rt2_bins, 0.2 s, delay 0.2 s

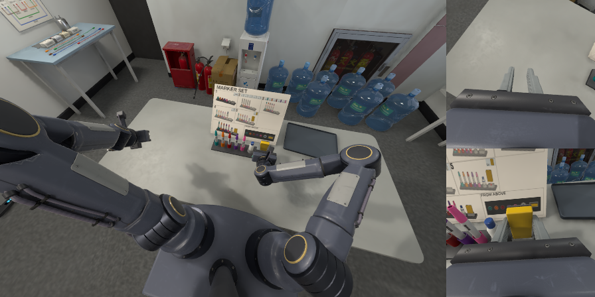R 543 -86 94, 94 1 -35, 1 -100 0, 44. L 371 487 205, 55 27 -79, 44 -90 0, 25. Base. Head 14 56. Camera 41 18 761, 54 14 -83, 24 -97 0

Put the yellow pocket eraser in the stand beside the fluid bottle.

0 128 128 122 128 128 128 176 128 128 128 128 128 128 196 128 128 128 128 128
